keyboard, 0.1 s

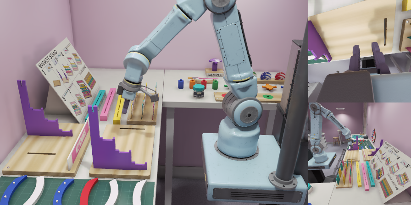R -104 530 1037, -26 96 1, 5 1 100, 24. Base. Camera 1498, 0 44 90, 100 0 0

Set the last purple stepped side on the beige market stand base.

> a21 w3
